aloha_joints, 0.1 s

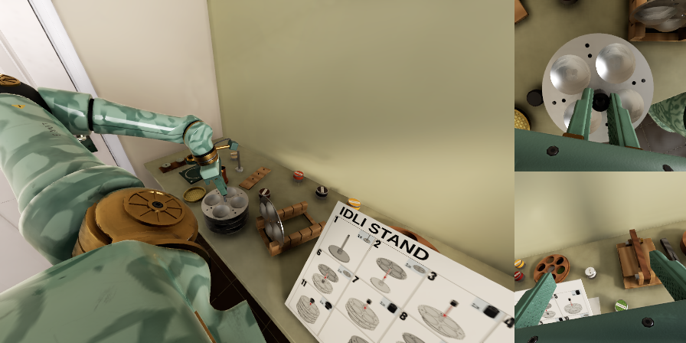R joints 30 110 19 135 -105 64 29, 440 -296 455, 85 18 -50, 22 -98 1, 110. L joints 63 128 -72 127 -91 63 -40, 268 514 164, 24 -8 -97, -35 -94 -1, 18. Torso joints 283. Base. Head 59 34. Camera 134 75 537, 43 70 -56, 85 -52 0
[1.107, 2.231, -1.261, 2.221, -1.592, 1.103, -0.694, 0.16, 0.519, 1.924, 0.329, 2.357, -1.827, 1.119, 0.498, 1.00, 0.283, 0.000, 0.000, 0.000, 1.022, 0.599]

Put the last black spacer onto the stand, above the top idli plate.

[1.104, 2.217, -1.291, 2.221, -1.608, 1.070, -0.674, 0.00, 0.519, 1.925, 0.330, 2.357, -1.827, 1.118, 0.498, 1.00, 0.283, 0.000, 0.000, 0.000, 1.021, 0.598]
